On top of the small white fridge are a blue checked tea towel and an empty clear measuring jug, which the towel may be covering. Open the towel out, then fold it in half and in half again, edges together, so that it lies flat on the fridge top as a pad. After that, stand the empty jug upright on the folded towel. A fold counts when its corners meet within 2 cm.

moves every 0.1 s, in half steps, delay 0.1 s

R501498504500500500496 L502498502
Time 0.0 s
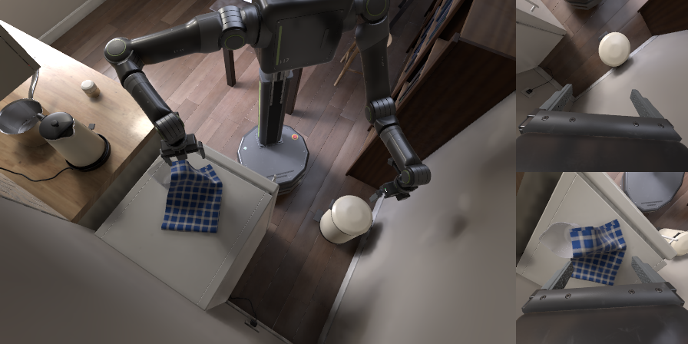C567 R439721358500600500597500525110e398658419 L631751333500600500597500525110e620706405

R495500503498504502500
R487506504497510506488
R479512505495520507500
R473520504490528511492
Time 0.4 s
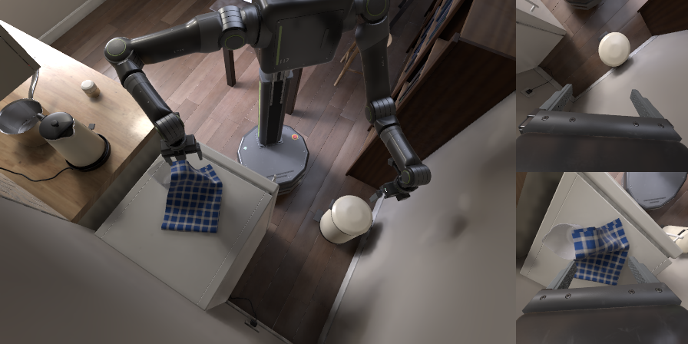C567 R437723358497600498599503517098e398657420 L631751333500600500597500525110e620706405

R467522505488530512500
R467522507488530512492
R465520505488532512500
R467518505486532510492
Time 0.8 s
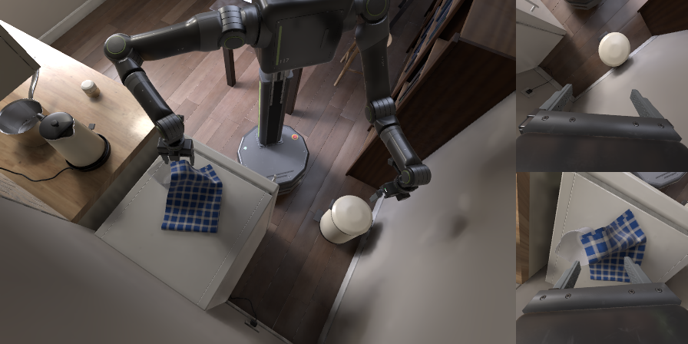C567 R430728359488599492599512496082e397657423 L631751333500600500597500525110e620706405

R465518507484530510500
R464516509484530510492
R466516511484530510500
R466514511482528509492
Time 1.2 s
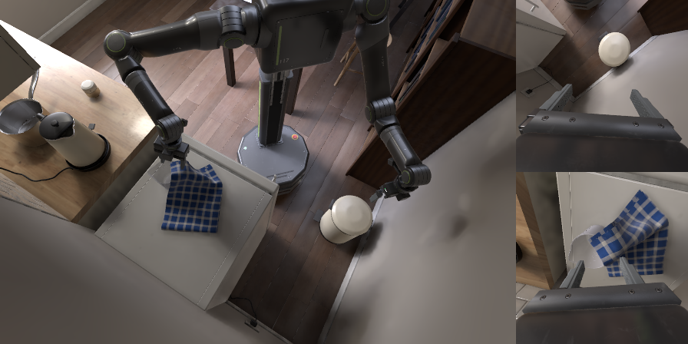C567 R421733359477596484593517467066e397657427 L631751333500600500597500525110e620706405

R466514511480528509500
R466512511479528507492
R468512511479528505500
R468510513479528505492
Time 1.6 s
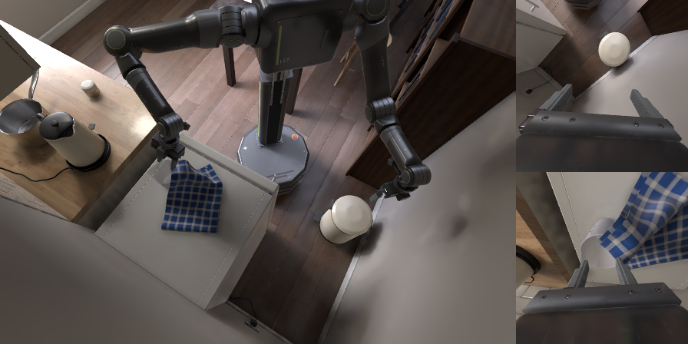C567 R415736361468592477584516448050e396656430 L631751333500600500597500525110e620706405

R469510515477526505500
R471508518475524504492
R473506518473524502500
R475506518474524498496
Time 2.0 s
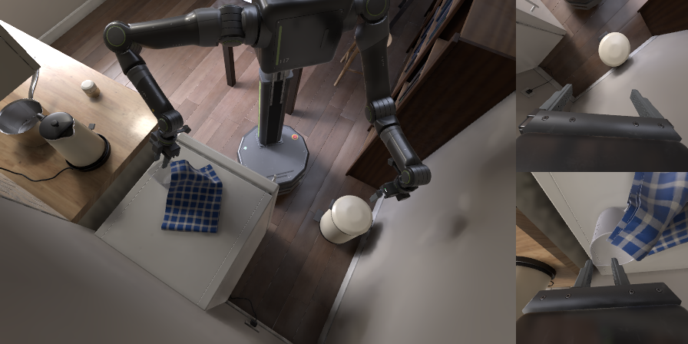C567 R407739364460585467570505429034e395655436 L631751333500600500597500525110e620706405

R481504519476520496500
R487502516482516497500
R492500511488508498500
hold
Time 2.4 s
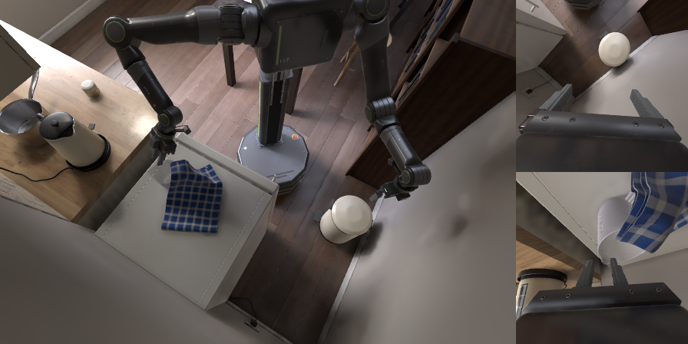C567 R403741367457581460561493421030e395653439 L631751333500600500597500525110e620706405

hold
hold
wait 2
R501494504500502502500
R501494506
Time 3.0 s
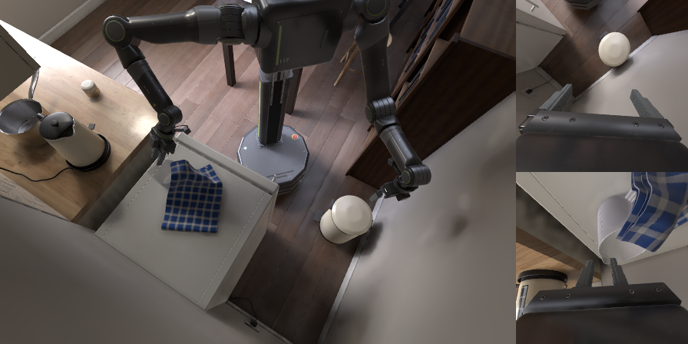C567 R403740367457581460561493421030e395653439 L631751333500600500597500525110e620706405

R501496504500500500500
hold
hold
R501510504
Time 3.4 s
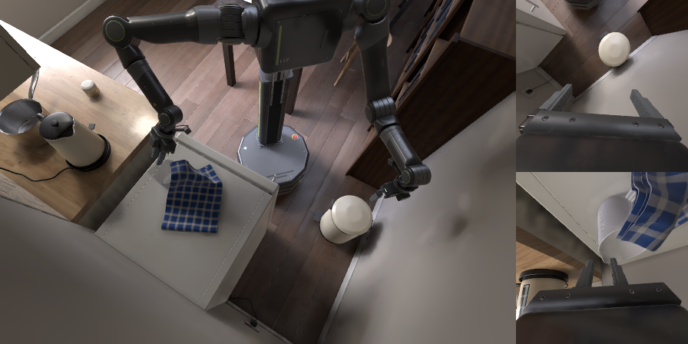C567 R403740367457581460561493421030e395652439 L631751333500600500597500525110e620706405

R501524504
R499534504 L499498504
R499536504
R502532502
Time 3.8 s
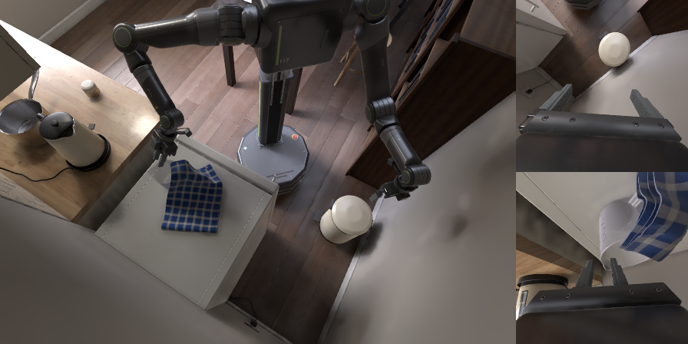C567 R403748367457581460561493421030e397668447 L631751333500600500597500525110e620706405

R502524502
hold
R502500502
R502498502
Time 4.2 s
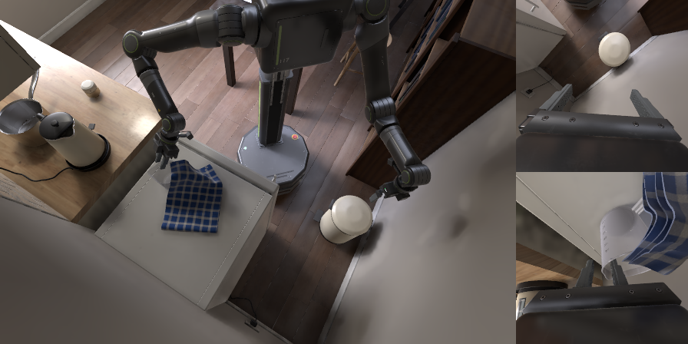C567 R403751367457581460561493421030e399674449 L631751333500600500597500525110e620706405

R502498502500500500496
hold
hold
hold
hold
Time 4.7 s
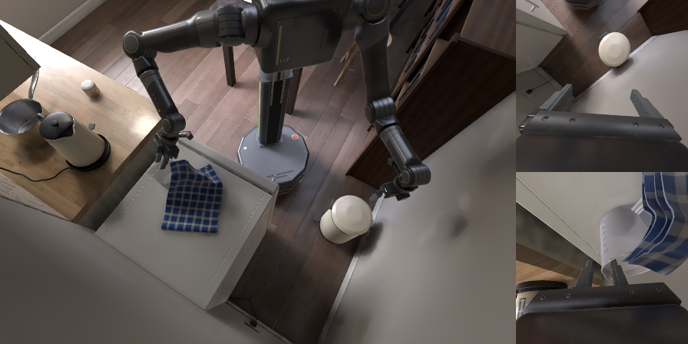C567 R403751367457581460561493421026e399674449 L631751333500600500597500525110e620706405

R501498504500500500496
hold
R502498502500500500496
hold
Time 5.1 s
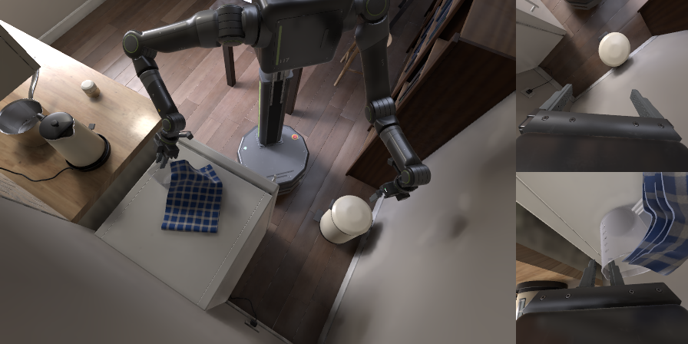C567 R403751367457581460561493421018e399674449 L631751333500600500597500525110e620706405

R500496502498500500496
hold
R501498504500500500496
hold
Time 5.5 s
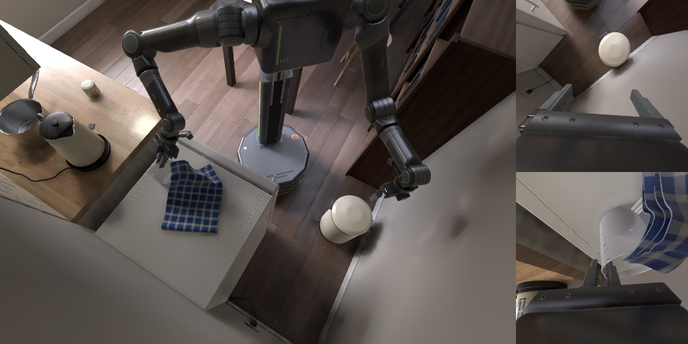C567 R403751367457581460561493421010e399674449 L631751333500600500597500525110e620706405

R502498502500500500497
hold
R500498502500500502497
hold
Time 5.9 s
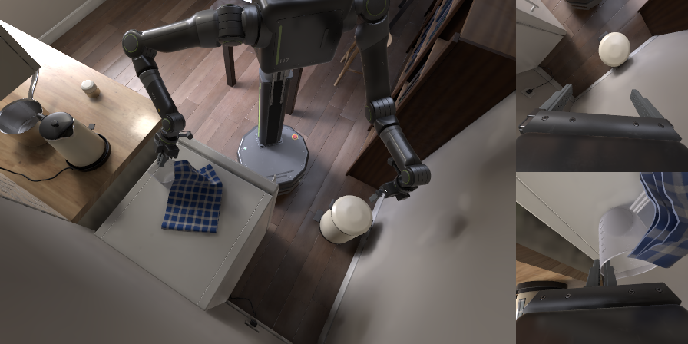C567 R403751367457581460561493421006e399674449 L631751333500600500597500525110e620706405

hold
R502498502500500500506
hold
hold
hold
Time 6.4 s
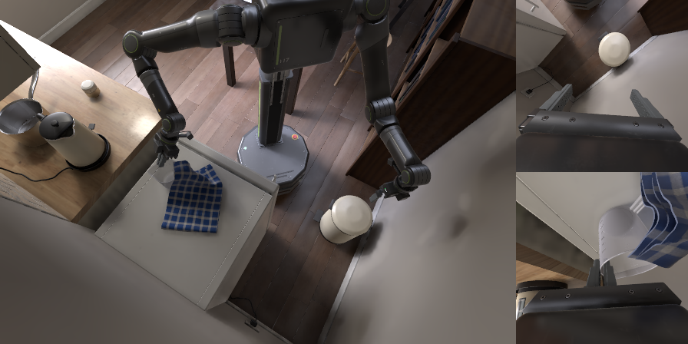C567 R403751367457581460561493421005e399674449 L631751333500600500597500525110e620706405

hold
hold
R484492502
R464486500
R446486496
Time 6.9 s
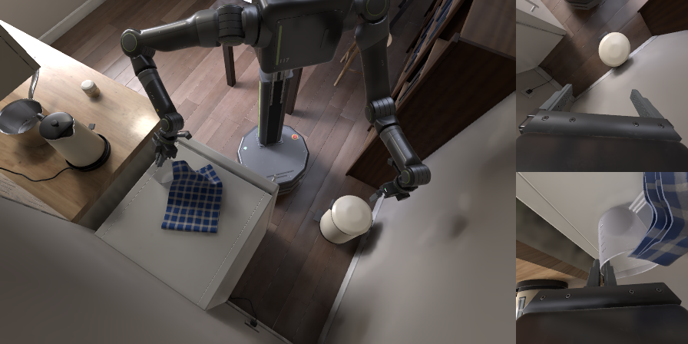C567 R399750367457581460561493421006e398669447 L631751333500600500597500525110e620706405

R434488494
R430488493
R432486494
R435476490
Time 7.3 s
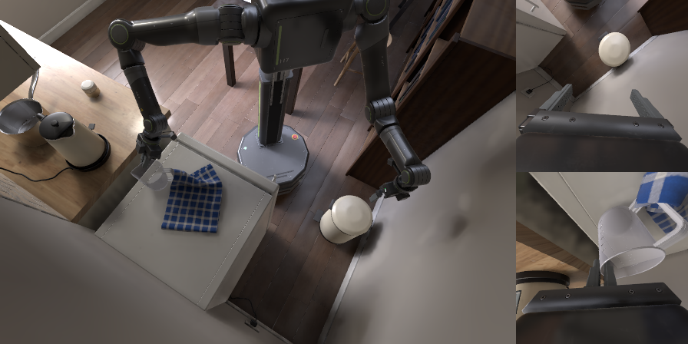C567 R384748365457581460561493421006e395656442 L631751333500600500597500525110e620706405

R440468485500498500500
R456468485
R471474489
R486484496
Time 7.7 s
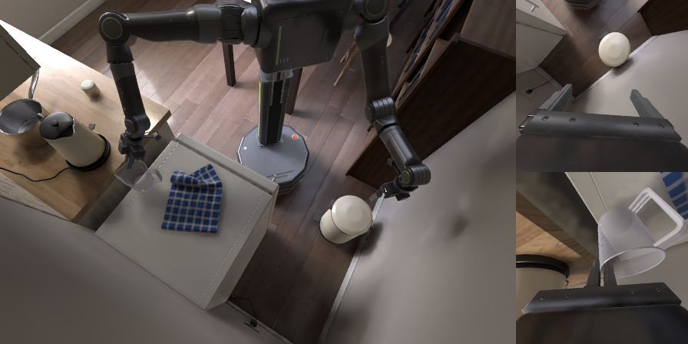C567 R374742361457581460562493422006e395646435 L631751333500600500597500525110e620706405

hold
R501494504498498502500
hold
R503496505500500500500
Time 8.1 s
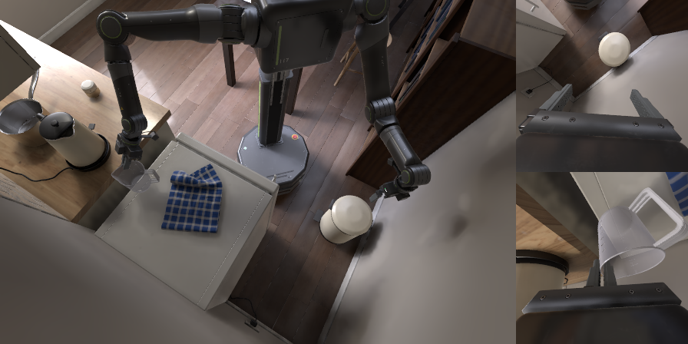C567 R373742360457580459562493422006e395645435 L631751333500600500597500525110e620706405

hold
hold
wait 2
R501496506
hold
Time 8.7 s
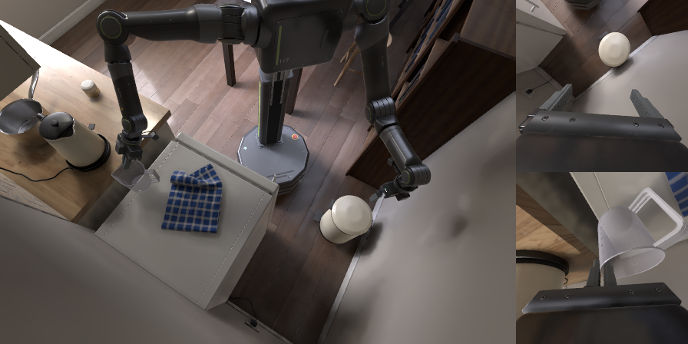C567 R373742361457581459562493422006e395645435 L631751333500600500597500525110e620706405

hold
R503494505
hold
hold
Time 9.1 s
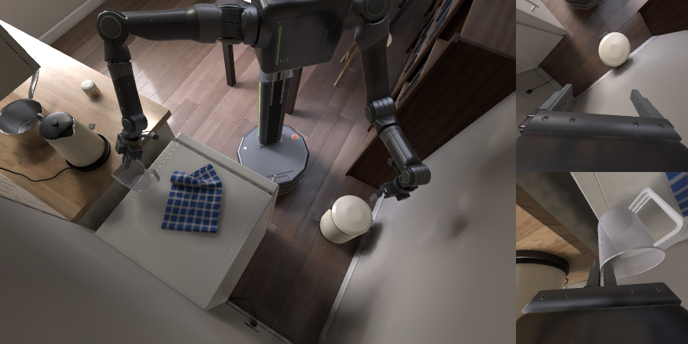C567 R373742361457581459562493422006e395645435 L631751333500600500597500525110e620706405

R507490483500496500500
R510482459500494500500
R516474436498490500500
R523472417498486500500
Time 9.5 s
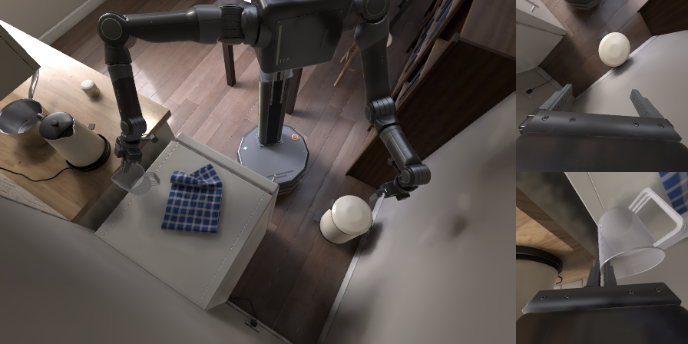C567 R374739354459581458565493424006e395647434 L631751333500600500597500525110e620706405

R534476408500484500500
R545482408500484500500
R554490411498482502500
R560496414498482502500
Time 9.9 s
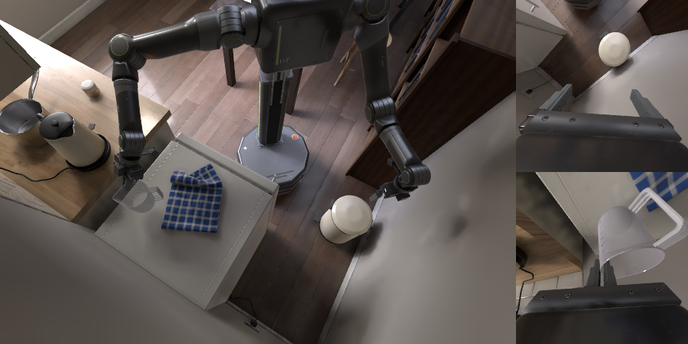C567 R384736331465581453574493434006e399668427 L631751333500600500597500525110e620706405

R563498417498482500500
R563500417498482500500
R564500415500484500500
R564500415500484500500
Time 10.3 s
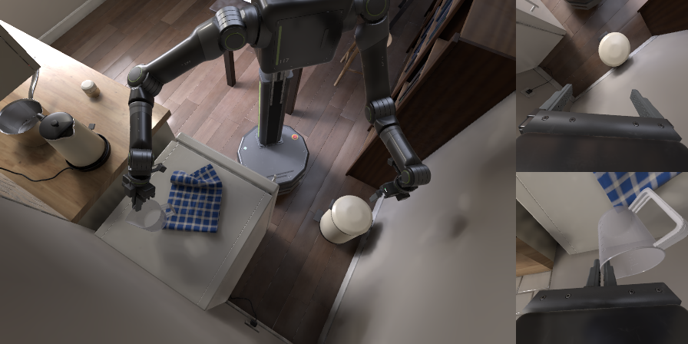C567 R396736314471581449582493443006e406683418 L631751333500600500597500525110e620706405

R563500417498482500500
R563500419498484502500
R563504421498486502500
R567510421500486500500
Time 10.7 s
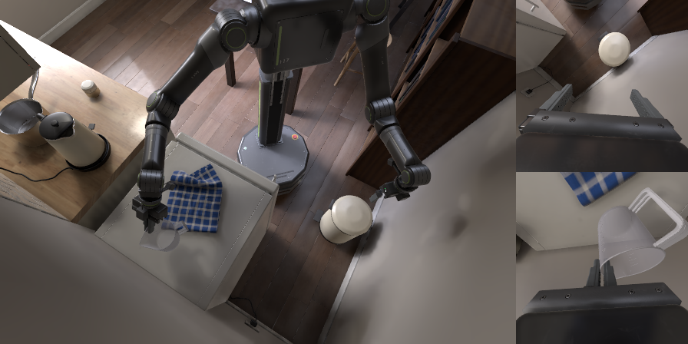C567 R412738292478581445589493455006e424696396 L631751333500600500597500525110e620706405

R568514424500486500500
R568518426498488500500
R568522429498490500500
R562522437500490500500
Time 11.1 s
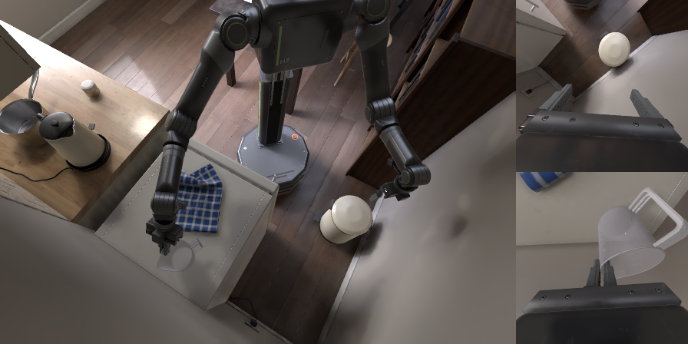C567 R425742276483581443593493463006e437698384 L631751333500600500597500525110e620706405

R545528458
R525532482498498500500
R509526497
R500516502
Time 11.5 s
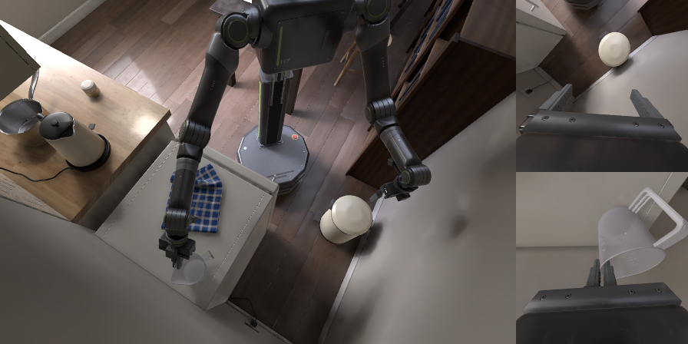C567 R434749267486581443594493467006e450696373 L631751333500600500597500525110e620706405

R501506504
R503500507
hold
hold
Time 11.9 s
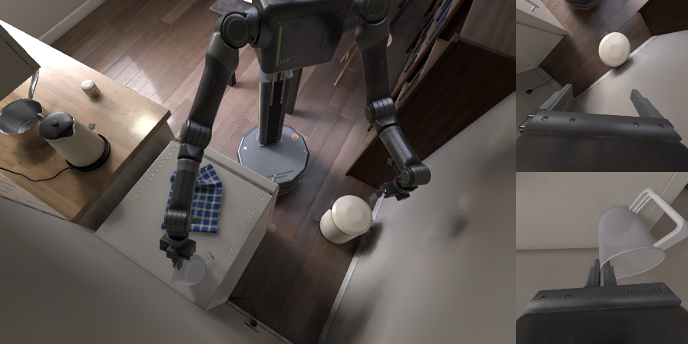C567 R433751267486580442594493467006e451696372 L631751333500600500597500525110e620706405

R501498504500500500523
hold
hold
hold
hold
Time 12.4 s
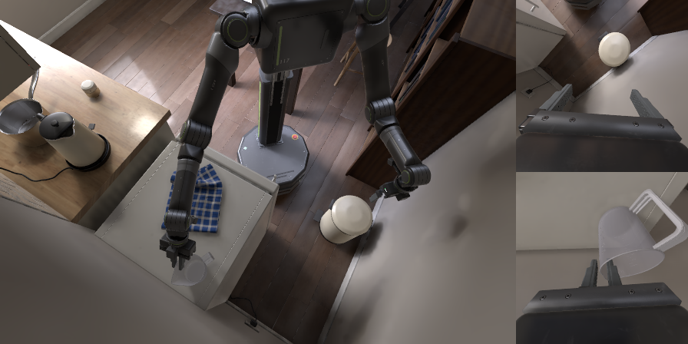C567 R433751267486581443594493467029e451696372 L631751333500600500597500525110e620706405

hold
R501492506
R501476506
R501458508
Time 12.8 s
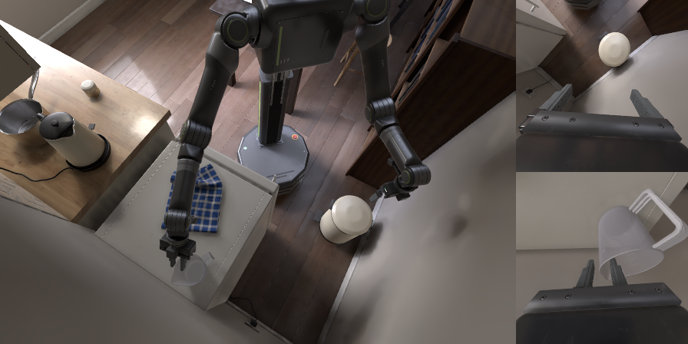C567 R433749268486581443594493467029e450696372 L631751333500600500597500525110e620706405

R507442523504504499500
R511436544507508495506
R519458574511512492500
R524486595516514488511
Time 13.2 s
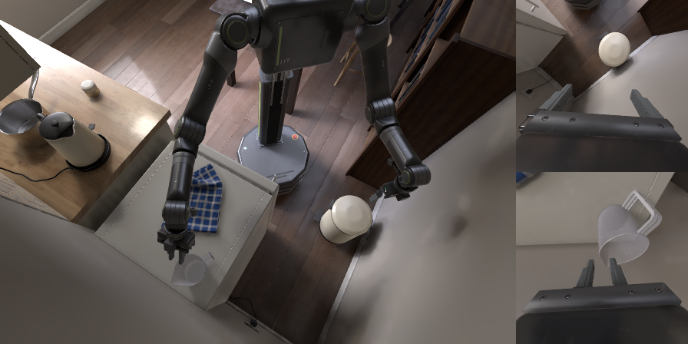C567 R435739274485583446592492463029e445697376 L631751333500600500597500525110e620706405

R527498601518516487500
R527502601518518487515
R527504601518518487500
R525508601518518487500
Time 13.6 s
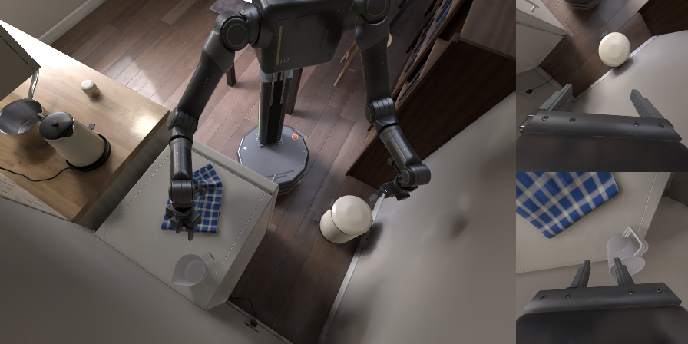C567 R441739299488591461585489449044e435704391 L631751333500600500597500525110e620706405

R523512603518518489500
R523516603516518488500
R521520602516520490500
R517522600516520490500
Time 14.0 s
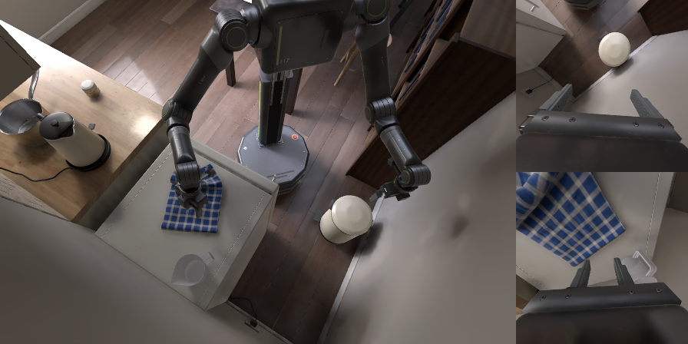C567 R446742321491596474576490436044e428706403 L631751333500600500597500525110e620706405

R517524600516520490500
R517526600515520492500
R519526600515520492500
R519526600515520492500
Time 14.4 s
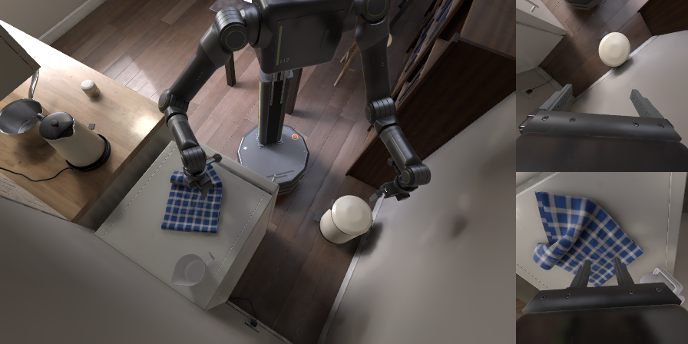C567 R449747339493599484566493426044e424707412 L631751333500600500597500525110e620706405

R519524600515518492500
R518526596515518492500
R515532585513516492500
R514538569511514494500
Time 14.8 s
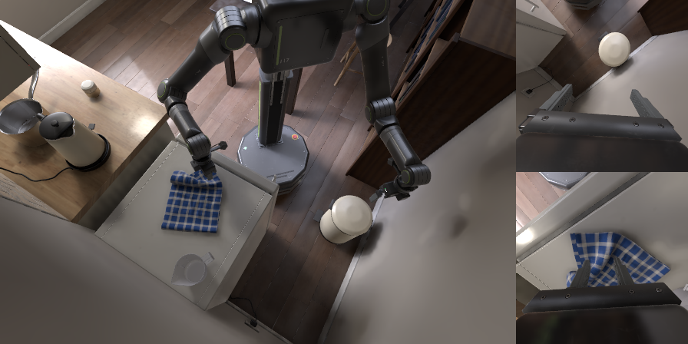C567 R453753360498600496555498416044e421709426 L631751333500600500597500525110e620706405

R508538540
R504534513
R502520502
hold
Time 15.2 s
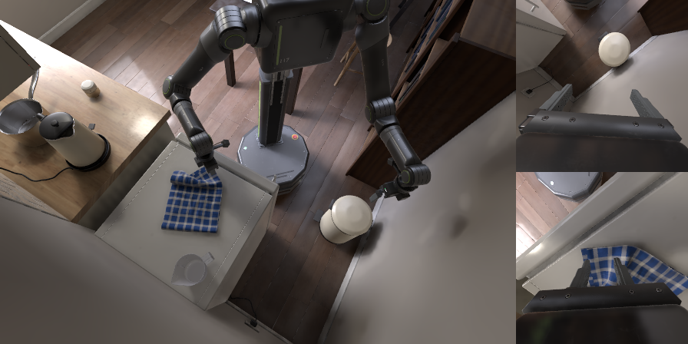C567 R454762367500600500551500414044e424713434 L631751333500600500597500525110e620706405

R500498502500500500500
R500496502
hold
hold
hold
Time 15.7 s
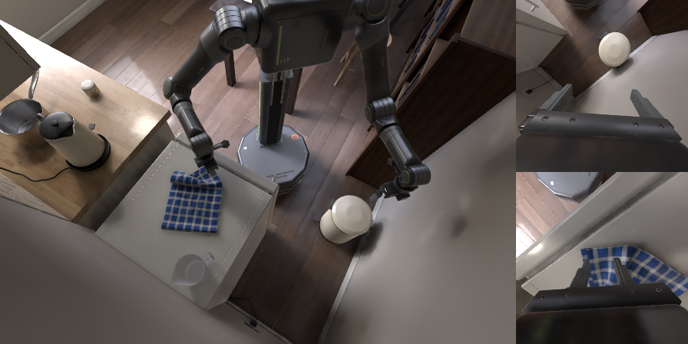C567 R454762367500600500551500414044e424713434 L631751333500600500597500525110e620706405

R502498500
R500500498
hold
hold
hold
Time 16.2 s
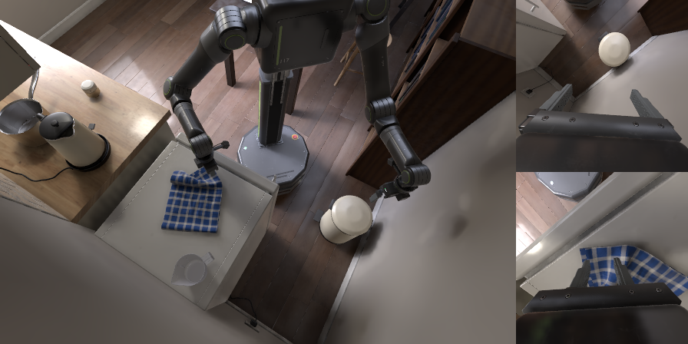C567 R454762367500600500551500414044e424713434 L631751333500600500597500525110e620706405

R506514503
R508528503500502500500
R508530501
R506526501
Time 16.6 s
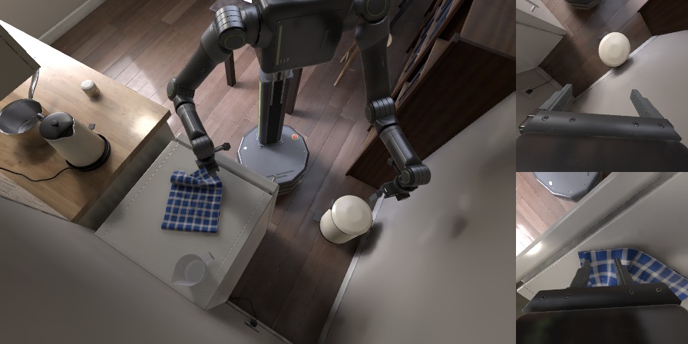C567 R455767367500600500550500413044e428716435 L631751333500600500597500525110e620706405

R504514503
hold
hold
R502500502
R502502502
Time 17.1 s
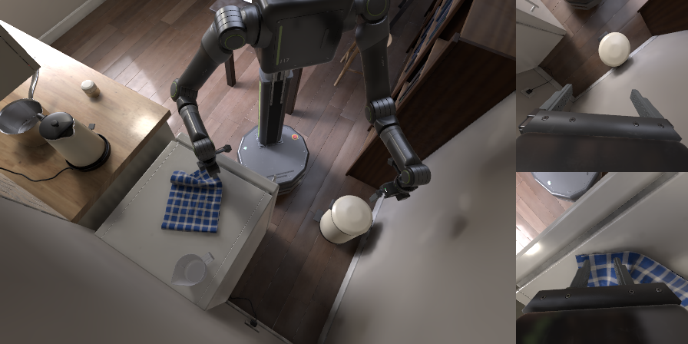C567 R455769367500600500550500413044e429717435 L631751333500600500597500525110e620706405

R502504502
R500506502
R500506502
R502506502
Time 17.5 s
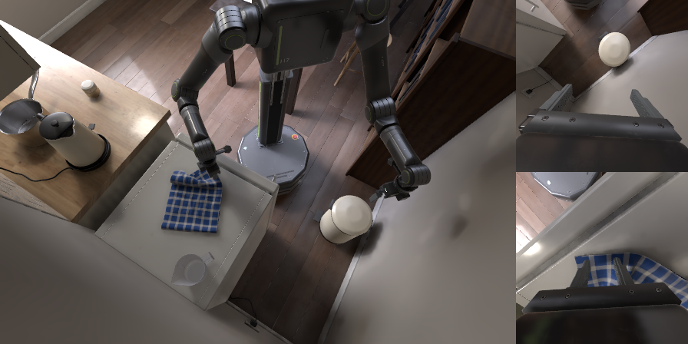C567 R455771367500600500550500413044e430718436 L631751333500600500597500525110e620706405

R502506502
R502506502
R502506502
R502506502
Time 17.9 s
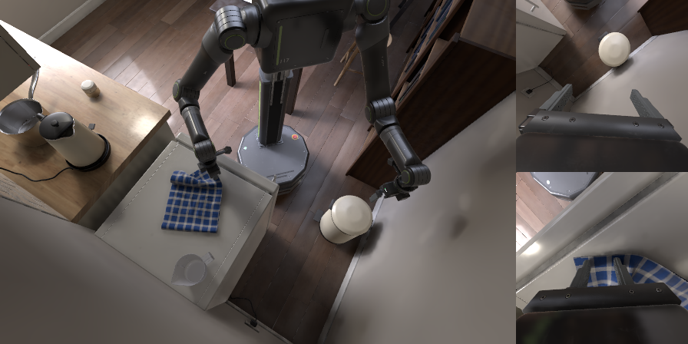C567 R455772367500600500550500413044e431719436 L631751333500600500597500525110e620706405

R502506502
R500506502
R502498502
hold
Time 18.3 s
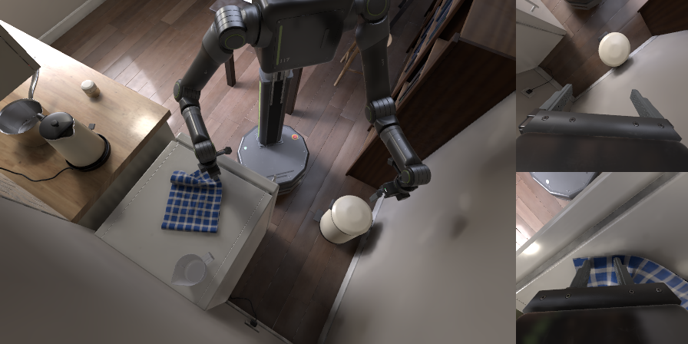C567 R455773367500600500550500413044e431719436 L631751333500600500597500525110e620706405

hold
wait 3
R500498502
R500498502500500500490
R500498502500500500490
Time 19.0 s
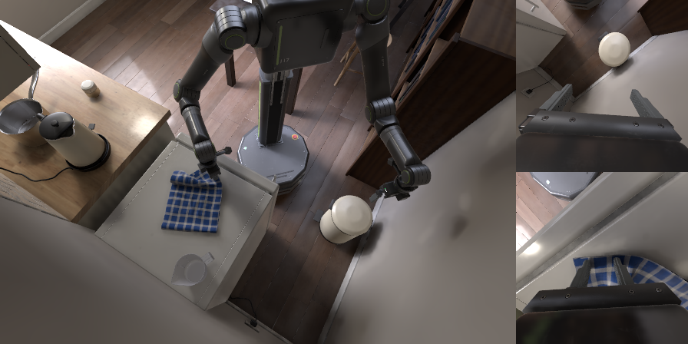C567 R455773367500600500550500413044e431719436 L631751333500600500597500525110e620706405

R502498502500500500490
hold
hold
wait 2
R500498502500500500490
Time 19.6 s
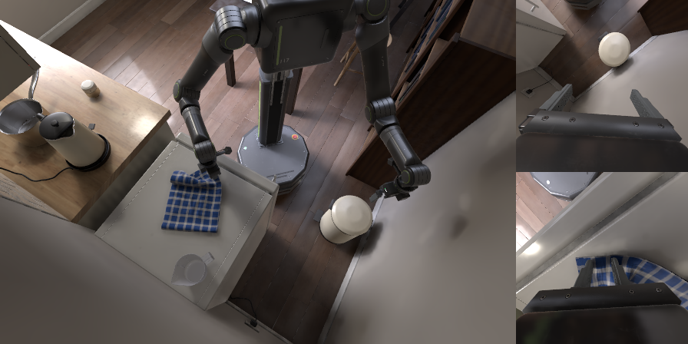C567 R455773367500600500550500413034e431719436 L631751333500600500597500525110e620706405

R500498502500500500490
R502498502498500500490
hold
R502500502500500500490
R500500502500500500490
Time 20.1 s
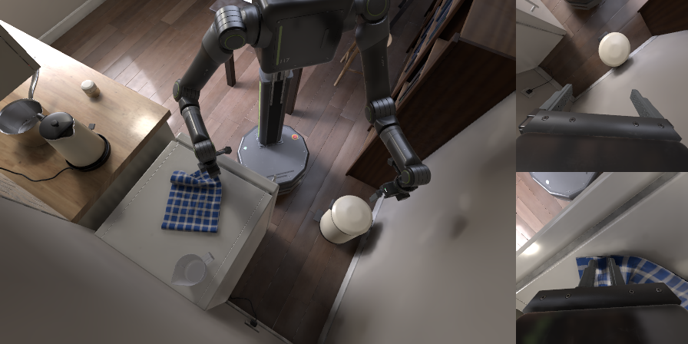C567 R455773367500600500550500413017e431719436 L631751333500600500597500525110e620706405

R500498502500500500492
R502498502500500500493
hold
R502500502500500500495
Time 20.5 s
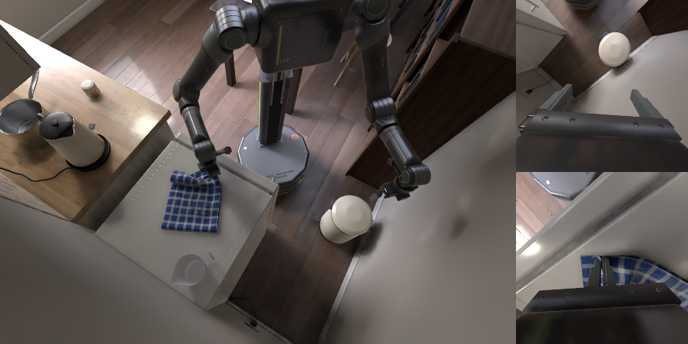C567 R455773367500600500550500413004e431719436 L631751333500600500597500525110e620706405

hold
hold
hold
R502484502
R502470502
